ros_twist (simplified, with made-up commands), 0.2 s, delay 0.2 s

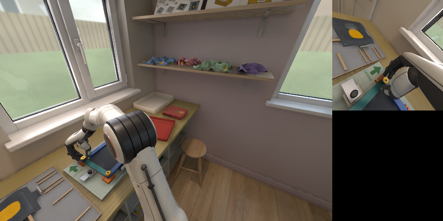R 705 97 864, -1 0 -100, 73 69 -1, 30, tips 21 41 176, 34 92 178, 9 92 178, -14 57 94, -30 56 84. Base. Camera 8 95 1452, 64 -59 -49, -68 -73 0

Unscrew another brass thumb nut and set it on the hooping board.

twist: {linear: {x: 0.001, y: 0.003, z: 0.002}, angular: {x: 0.00, y: 0.00, z: -0.88}}
gripper: {position: 0.030}
thumb: {thumb_x: 0.000, thumb_y: 0.000, thumb_z: 0.000}
index: {index_x: 0.000, index_y: 0.000, index_z: 0.000}
middle: {middle_x: 0.000, middle_y: 0.000, middle_z: 0.000}
ring: {ring_x: 0.000, ring_y: 0.000, ring_z: 0.000}
little: {little_x: 0.000, little_y: 0.000, little_z: 0.000}
cmd_vel: {linear: {x: 0.000, y: 0.000}, angular: {z: 0.00}}
